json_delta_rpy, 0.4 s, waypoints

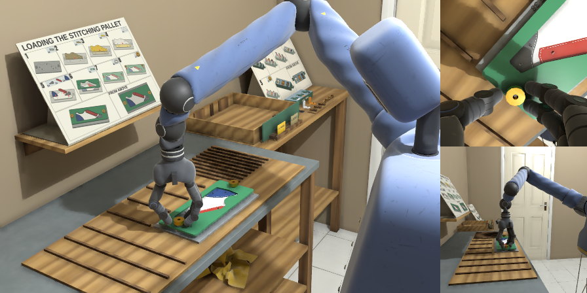R 699 -127 60, -1 0 -100, -78 -62 0, 32, tips 0 -28 177, 15 26 178, -15 26 178. Base. Camera -132 906 826, 51 -77 -39, -84 -54 -3

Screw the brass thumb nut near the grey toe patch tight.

{"arm": {"position": {"x": -1.4, "y": 0.7, "z": 0.2}, "rotation": {"roll": 0.1, "pitch": -0.4, "yaw": 45.3}, "thumb": {"thumb_x": 0.0, "thumb_y": 0.5, "thumb_z": -0.1}, "index": {"index_x": 0.0, "index_y": -0.1, "index_z": 0.1}, "middle": {"middle_x": 0.0, "middle_y": 0.1, "middle_z": -0.1}}}
